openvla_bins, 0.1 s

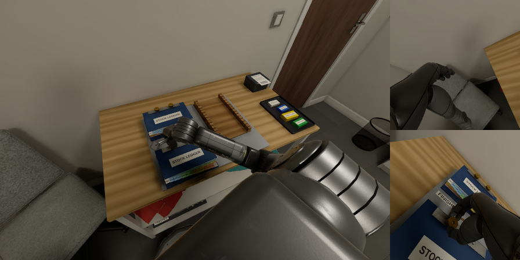R -101 67 699, 0 64 77, -55 -64 54, 19, tips 15 31 124, 23 64 125, 6 65 125, -10 40 63, -21 39 57. L -465 -39 320, 0 64 77, 62 60 -50, 96, tips 15 12 123, 21 -106 124, 4 -106 125, -13 -107 122, -28 -104 102. Base. Head -38 50. Camera 663, 0 -64 -77

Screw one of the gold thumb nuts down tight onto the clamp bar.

128 128 128 129 150 153 11 128 129 128 128 127 128 128 127 128 128 128 128 128 128 128 128 128 128 128 128 128 255 128 128 128 128 128 128 128 128 128 128 128 128 128 128 128 128 128 128 128 128
